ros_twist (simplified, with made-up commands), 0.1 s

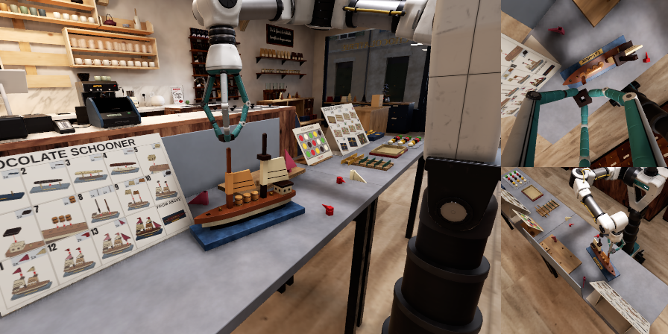R 454 125 276, 0 0 -100, -96 -28 0, 27, tips 0 -21 199, 13 8 197, -20 12 199. Base. Camera -13 535 386, 66 -69 -30, -73 -68 -3

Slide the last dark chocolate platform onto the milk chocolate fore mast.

twist: {linear: {x: -0.005, y: -0.004, z: -0.013}, angular: {x: 0.00, y: 0.00, z: 0.00}}
gripper: {position: 0.012}
thumb: {thumb_x: 0.000, thumb_y: 0.000, thumb_z: 0.000}
index: {index_x: 0.000, index_y: 0.000, index_z: 0.000}
middle: {middle_x: 0.000, middle_y: 0.000, middle_z: 0.000}
cmd_vel: {linear: {x: 0.000, y: 0.000}, angular: {z: 0.00}}
